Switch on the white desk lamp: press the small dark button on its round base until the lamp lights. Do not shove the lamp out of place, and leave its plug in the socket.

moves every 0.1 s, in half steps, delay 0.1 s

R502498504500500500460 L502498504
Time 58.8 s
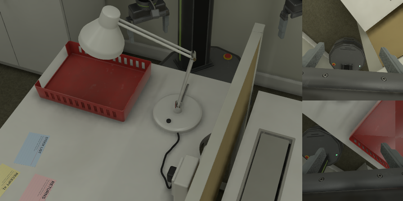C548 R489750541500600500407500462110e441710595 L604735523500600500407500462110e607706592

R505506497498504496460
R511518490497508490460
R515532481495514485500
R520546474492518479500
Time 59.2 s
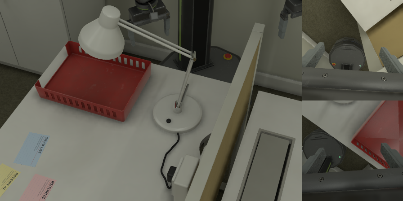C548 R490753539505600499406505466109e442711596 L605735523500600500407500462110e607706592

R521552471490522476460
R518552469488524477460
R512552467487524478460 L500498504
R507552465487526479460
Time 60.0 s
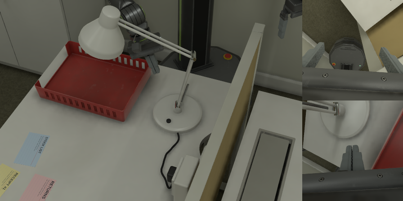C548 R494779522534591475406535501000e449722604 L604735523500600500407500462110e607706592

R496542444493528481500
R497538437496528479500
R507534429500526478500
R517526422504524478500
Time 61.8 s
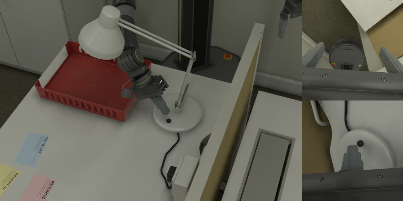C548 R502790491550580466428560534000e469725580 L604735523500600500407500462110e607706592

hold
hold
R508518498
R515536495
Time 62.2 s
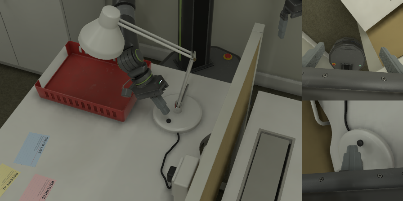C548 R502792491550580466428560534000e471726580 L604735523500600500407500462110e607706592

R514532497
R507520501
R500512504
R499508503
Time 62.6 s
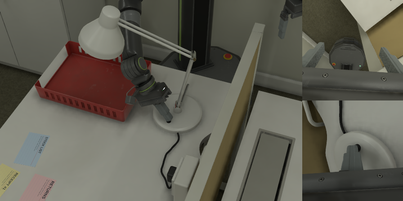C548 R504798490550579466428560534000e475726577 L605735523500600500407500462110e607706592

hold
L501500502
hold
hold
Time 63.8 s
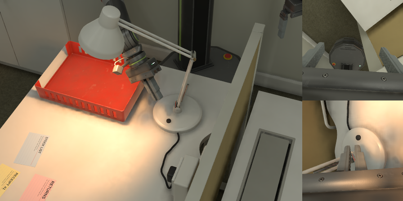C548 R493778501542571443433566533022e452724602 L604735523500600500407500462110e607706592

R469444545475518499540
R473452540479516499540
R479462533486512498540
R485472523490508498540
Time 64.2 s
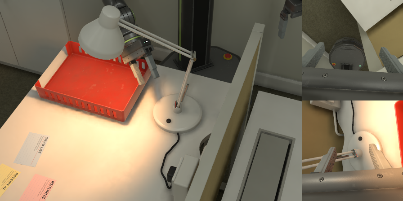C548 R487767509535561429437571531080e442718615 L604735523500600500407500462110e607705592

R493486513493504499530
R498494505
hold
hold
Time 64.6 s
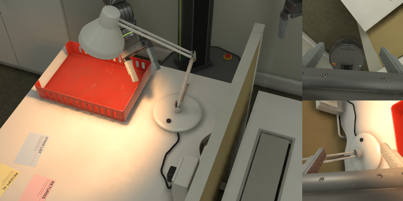C548 R486766510534559427438572530110e441716617 L604735523500600500407500462110e607705592

hold
hold
hold
hold
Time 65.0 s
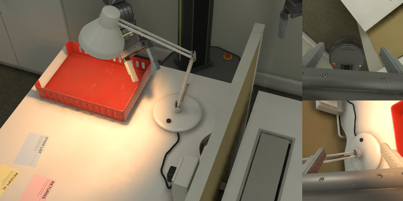C548 R486766511534559427438572529110e441716618 L604735523500600500407500462110e607705592

hold
hold
hold
hold
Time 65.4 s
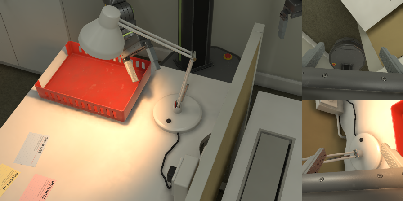C548 R486766510534559427438572530110e441716617 L604735523500600500407500462110e607705592

hold
hold
hold
hold
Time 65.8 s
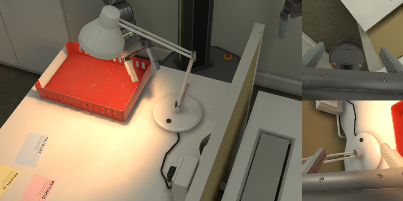C548 R486766510534559427438572530110e441716617 L604735523500600500407500462110e607705592

hold
hold
hold
hold
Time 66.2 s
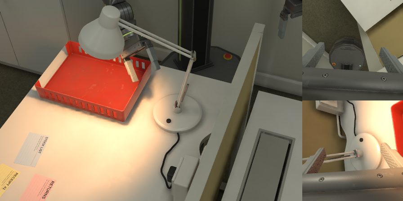C548 R486766510534559427438572529110e441716617 L604735523500600500407500462110e607705592

done
